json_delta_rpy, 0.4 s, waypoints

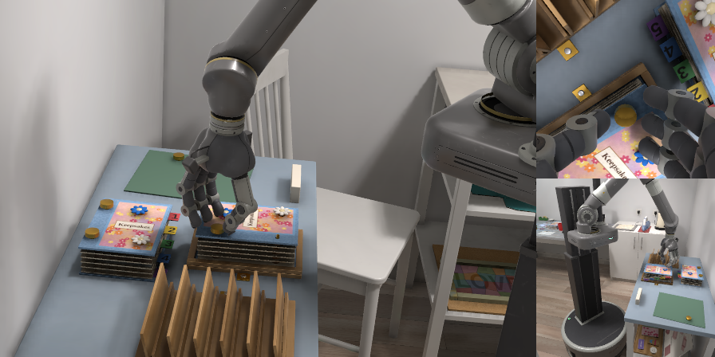R 421 381 101, 4 0 -100, 100 -3 4, 31, tips 0 -28 176, 30 26 178, 0 27 178, -30 26 178. Base. Camera -428 1441 866, 51 -73 -45, -79 -60 7

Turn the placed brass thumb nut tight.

{"arm": {"position": {"x": 1.1, "y": 1.5, "z": -0.4}, "rotation": {"roll": -0.1, "pitch": -0.2, "yaw": -51.7}, "grip": 0.20, "thumb": {"thumb_x": 0.0, "thumb_y": -0.1, "thumb_z": -0.5}, "index": {"index_x": 0.0, "index_y": 0.1, "index_z": -0.1}, "middle": {"middle_x": 0.0, "middle_y": 0.4, "middle_z": 0.3}, "ring": {"ring_x": 0.0, "ring_y": 0.2, "ring_z": -0.1}}, "base": {"forward": 0.4, "left": 0.0, "turn_left": 0.1}}
